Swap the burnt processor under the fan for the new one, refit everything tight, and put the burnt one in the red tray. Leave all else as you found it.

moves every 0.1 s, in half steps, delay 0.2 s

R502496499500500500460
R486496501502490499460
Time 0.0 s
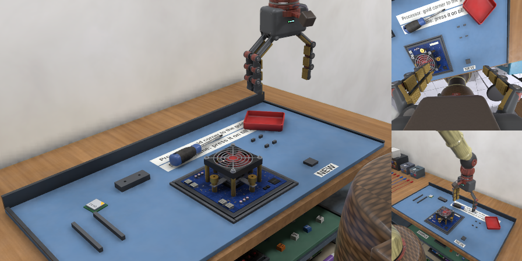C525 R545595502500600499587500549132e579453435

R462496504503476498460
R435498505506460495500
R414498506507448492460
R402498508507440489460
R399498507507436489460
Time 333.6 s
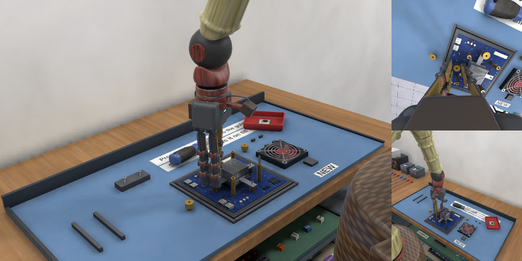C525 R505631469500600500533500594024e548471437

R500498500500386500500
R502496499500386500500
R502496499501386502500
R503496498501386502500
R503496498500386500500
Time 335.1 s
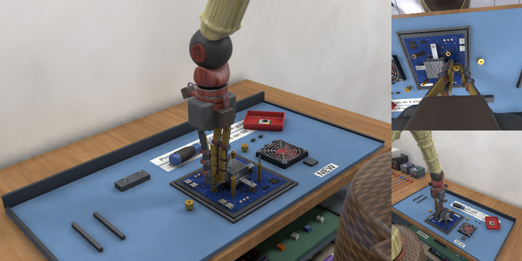C525 R505631469500600500424500436017e548471436

R503496500500548500500
R503496500498594501500
R503496500498612501500
R503496500498614501500
R503496500500614500500
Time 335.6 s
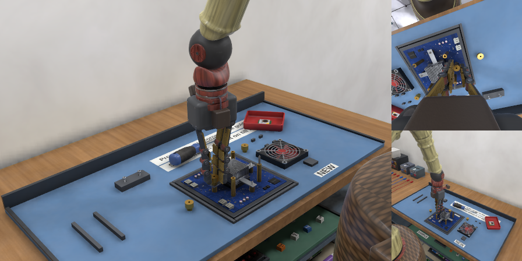C525 R505631469500600500407500464016e548471436

R502496499500614500500
R502496499498614501500
R503496500498614501500
R504496499498614501500
R503496498500614500500
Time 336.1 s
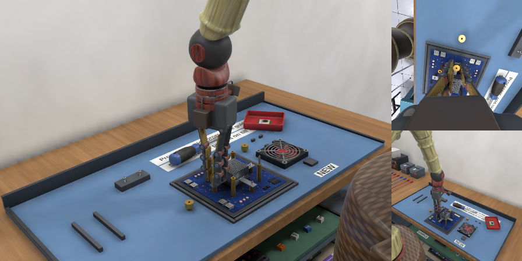C525 R505631469500600500421500562016e548471436

R503496498500614500500
R502496499498616501500
R502496499498616501500
R502496499498614501500
R502496499498614501500
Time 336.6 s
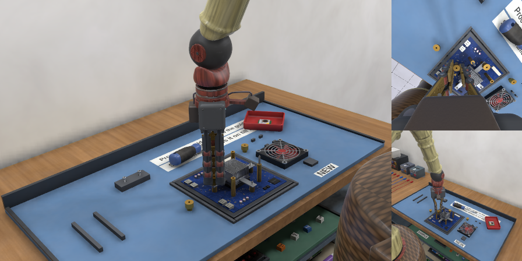C525 R505631469500600500514500599016e548471436

R502498499500614503500
R502496499500614503500
R502496499498614501500
R502498499498614501500
R502498499500614503500
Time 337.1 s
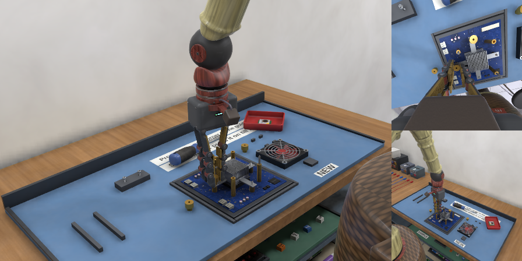C525 R505631469500600500593500537016e548471436

R502498499500614503500
R502496499500614503500
R502496499500614500500
R502498499500616500500
R502496499501616502500
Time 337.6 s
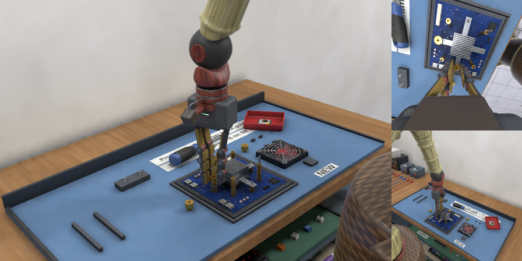C525 R505631469500600500579500439016e548471436

R503496500500614503510
R503496500500614503508
R503498500500606500500
R503496500500568500500
hold
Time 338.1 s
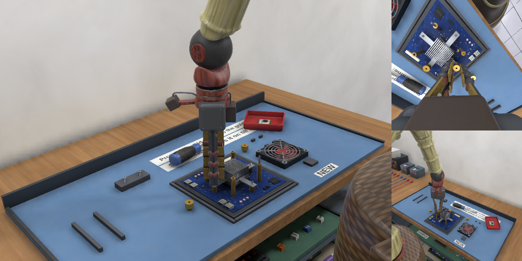C525 R505631469500600500486500401016e548471436

hold
hold
hold
hold
hold
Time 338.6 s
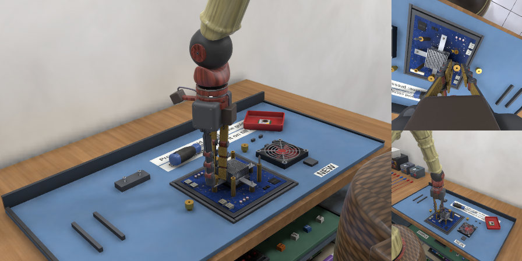C525 R505631469500600500457500410024e548471436

R503498498500454500500
R502498496500408500500
R503498498500388500500
R503496500500386500500
R503496500500386500500
R503496500501386502500
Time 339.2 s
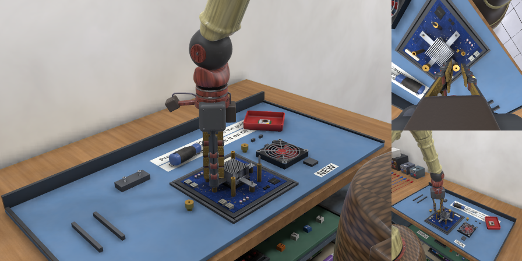C525 R505631469500600500509500400024e548471436

R504496499503386500500
R504496499502386499500
R502498499500386500500
R501498502500386500500
R503498500500386500500
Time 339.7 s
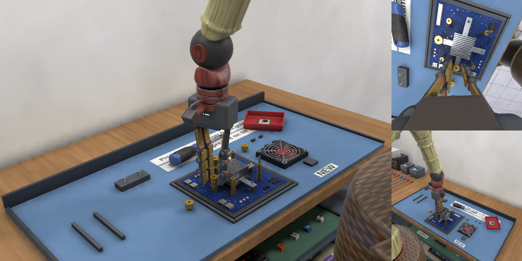C525 R505631469500600500591500458024e548471436

R503496500502386499500
R503496500502386499500
R502496499500386500500
R502496499500386500500
R503496500500386500484
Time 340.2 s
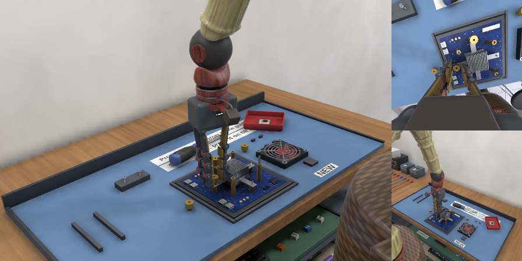C525 R505631469500600500582500557024e548471436

R503498500500384500500
R502498499500392500500
R502496499501432502500
hold
R504496499500496500500
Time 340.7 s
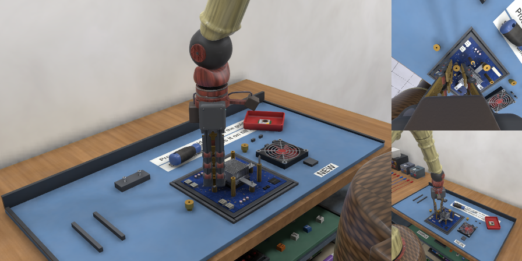C525 R505631469500600500493500600022e548471437

hold
hold
hold
R503496498500546500500
R503496498500594500500
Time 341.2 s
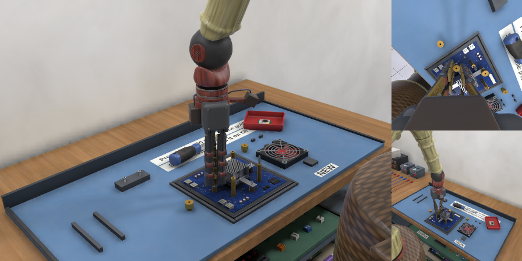C525 R505631469500600500482500598016e548471437

R503496498500614500500
R503496498500614500500
R503496498498614501500
R503496498498614501500
R503496498498614501500
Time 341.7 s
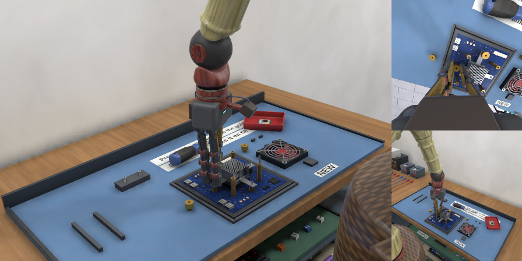C525 R505631469500600500553500585016e548471436

R503496498498614501500
R503496498498614501500
R502496499498614501500
R502496499498616501500
R502496499500616503500
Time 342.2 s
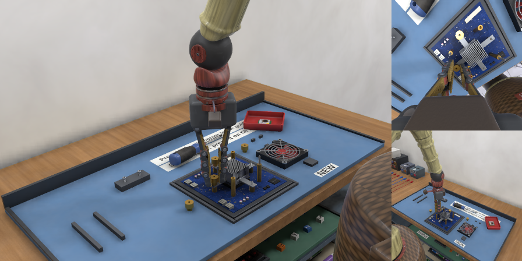C525 R505631469500600500600500497016e548471436

R502496499500614503500
R502496499500608500500
R502496499500570500500
R502496499500528500500
hold
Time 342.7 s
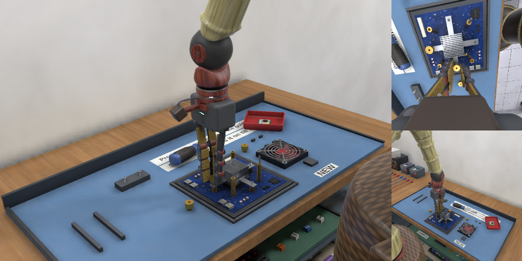C525 R505631469500600500550500413016e548471436

hold
R503496500500532500500
R503496500500556500500
R504496499501544502500
R504496499501520502500
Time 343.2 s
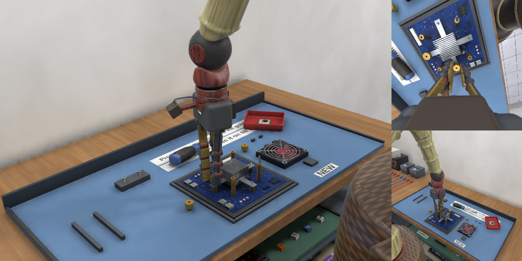C525 R505631469500600500532500405016e548471436

hold
hold
R503496500500500500510
R503496500500500500509
hold
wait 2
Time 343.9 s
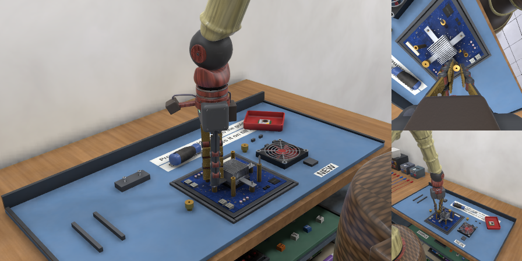C525 R505631469500600500513500401016e548471436

hold
hold
hold
R502486499
R502472499500492500500
R502454499500456500500
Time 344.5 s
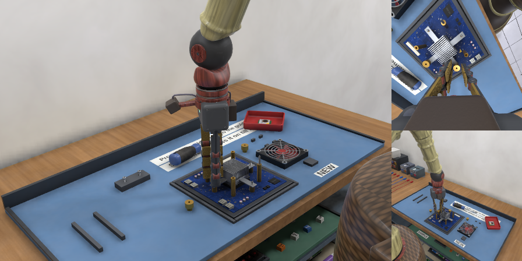C525 R505631469500600500513500401025e548471436

R502446496500418500503
R494454489500400500500
R484470479500398500500
R469484471500398500500
R462494464502396499500
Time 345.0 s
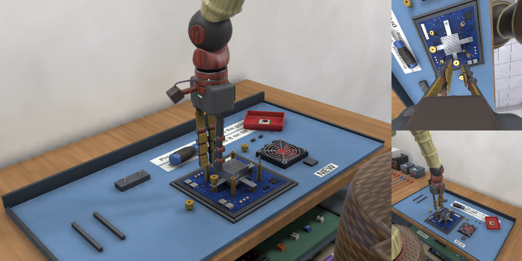C525 R504621468500600500558500419025e553465432

R462500461502394499500
R465504461500392500500
R474512470500392500500
R481524479500394500500
R490538487500394500500
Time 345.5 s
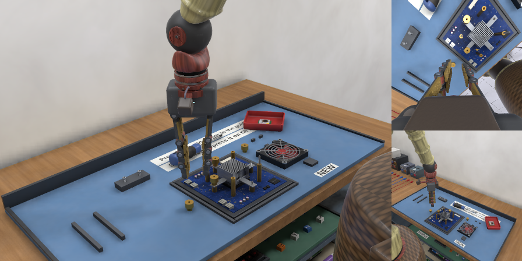C525 R495620459500600501600500502028e548466427

R498548494498396501500
R502544499498408501500
R503536500500426500500
R503518498501456502500
R503504498
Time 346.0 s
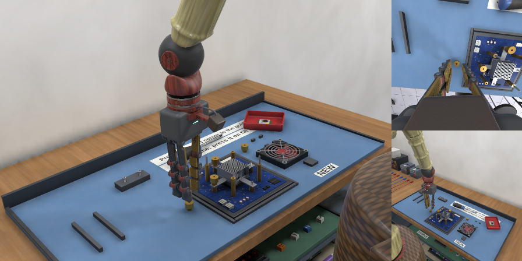C525 R492631456500600500558500581028e541472429

hold
hold
R501506502
R500514500
R502516499
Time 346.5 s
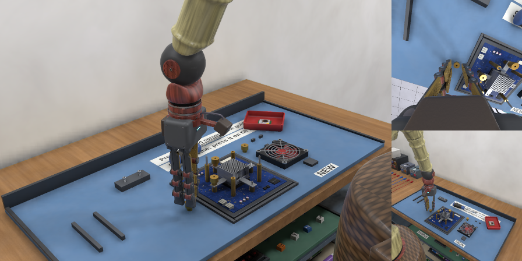C525 R492634456500600500541500591028e540474430

R502514499
hold
R504500499
hold
R503496500500500500480
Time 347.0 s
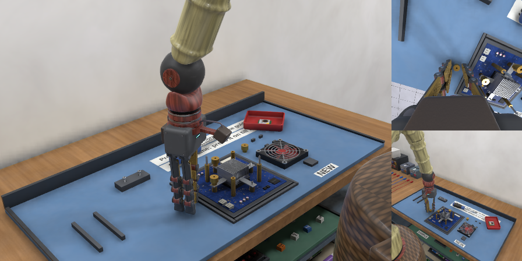C525 R492638456500600500542500591028e537477431

R502496499
hold
hold
hold
hold
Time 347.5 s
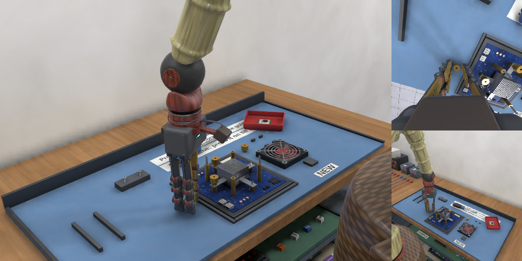C525 R492638456500600500542500591027e537477431

hold
hold
hold
hold
hold
